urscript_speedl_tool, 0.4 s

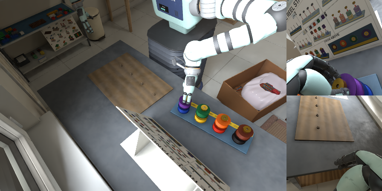R -363 599 1019, 30 89 33, 2 34 -94, 81, tips 13 -10 103, 18 89 104, 3 90 105. L 144 654 469, 0 100 0, 14 0 99, 18, tips 19 -24 104, 20 -56 105, 5 -54 105. Base. Camera 1500, -6 80 60, 100 7 0

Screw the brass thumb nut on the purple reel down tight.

speedl(in_tool([0.001, 0.000, 0.000, 0.00, 0.00, 0.00]), a=5) # right
rq_move(0) # right
set_thumb([0.000, 0.000, 0.000]) # right
set_index([0.000, 0.000, 0.000]) # right
set_middle([0.000, 0.000, 0.000]) # right
speedl(in_tool([-0.001, -0.002, 0.000, 0.01, 0.01, 0.66]), a=5) # left
rq_move(244) # left
set_thumb([-0.006, 0.000, 0.000]) # left
set_index([0.000, 0.000, 0.000]) # left
set_middle([0.000, 0.000, 0.000]) # left
set_base([0.000, 0.000, 0.000])
